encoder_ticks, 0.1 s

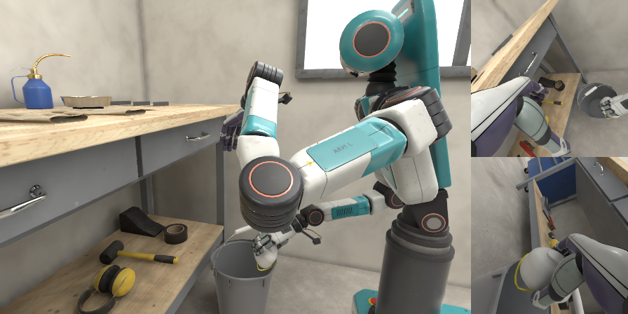R joints -4 14 -21 110 12 -22 -43, 452 -72 359, 56 -10 -83, 55 79 28, 76, tips 16 0 123, 21 92 122, 4 90 124, -12 93 120, -28 88 105. L joints 81 40 -39 132 69 -97 34, 505 79 773, 0 0 -100, -77 64 0, 93, tips 15 10 122, 21 -103 119, 4 -105 123, -13 -106 119, -28 -101 98. Torso joints 96. Camera 311 804 932, 28 -93 -23, -96 -29 1
2007,2210,1814,3294,2181,1798,1556,76,16,0,123,21,92,122,4,90,124,-12,93,120,-28,88,105,2970,2508,1600,3554,2828,939,2429,93,15,10,122,21,-103,119,4,-105,123,-13,-106,119,-28,-101,98,96

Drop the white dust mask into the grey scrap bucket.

2064,2254,1804,3228,2230,1832,1568,60,16,17,122,21,80,123,4,86,123,-12,92,120,-28,86,105,2970,2508,1600,3554,2828,939,2429,93,15,10,122,21,-103,119,4,-105,123,-13,-106,119,-28,-101,98,96
